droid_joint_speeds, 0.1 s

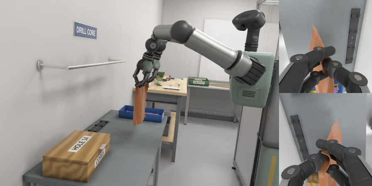R joints 116 23 -101 84 -84 10 -30, 635 -114 345, 27 0 -96, -96 -3 -27, 0, tips 0 -6 144, 23 -6 144, 0 10 149, -23 -5 144. L joints 117 20 -103 85 -83 12 -24, 628 100 341, 26 0 -97, 96 3 26, 0, tips 0 3 144, 23 7 143, 0 -12 150, -23 2 144. Torso joints 782. Base. Camera 208 1430 534, 29 -94 -17, -95 -31 7

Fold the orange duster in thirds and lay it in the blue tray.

[0.01, -0.01, 0.01, 0.02, -0.01, 0.00, 0.02, 1.00, 0.000, 0.000, 0.000, 0.000, 0.000, 0.000, 0.000, 0.000, 0.000, 0.000, 0.000, 0.000, 0.01, 0.03, 0.01, 0.04, 0.00, -0.01, 0.01, 1.00, 0.000, 0.000, 0.000, 0.000, 0.000, 0.000, 0.000, 0.000, 0.000, 0.000, 0.000, 0.000, 0.000, 0.187, -0.117, -0.40]
